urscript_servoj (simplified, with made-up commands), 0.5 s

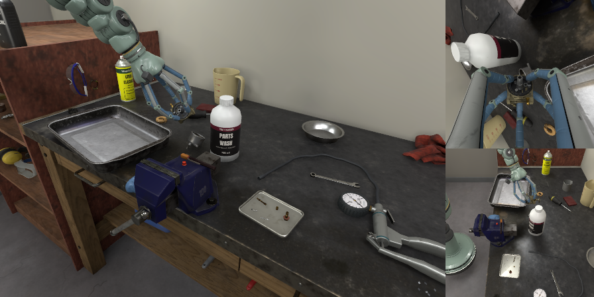R joints 10 19 12 14 -46 13 -67, 618 -401 133, 27 -48 -83, 51 81 -31, 50, tips 0 -31 191, 32 -10 191, 19 26 191, -18 24 190, -29 -10 191. Torso joints 228. Camera -115 -677 456, 84 16 -51, 21 -98 3
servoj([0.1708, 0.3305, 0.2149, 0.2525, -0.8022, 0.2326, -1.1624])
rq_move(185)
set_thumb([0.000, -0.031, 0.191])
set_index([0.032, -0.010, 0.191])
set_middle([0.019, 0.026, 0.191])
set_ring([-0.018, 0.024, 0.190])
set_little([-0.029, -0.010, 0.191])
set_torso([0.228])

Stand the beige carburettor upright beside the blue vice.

servoj([0.4069, 0.2871, -0.0434, 0.3824, -1.2403, 0.1999, -1.0088])
rq_move(205)
set_thumb([0.000, -0.008, 0.183])
set_index([0.004, -0.003, 0.181])
set_middle([0.002, 0.000, 0.180])
set_ring([-0.003, 0.002, 0.181])
set_little([-0.001, -0.002, 0.181])
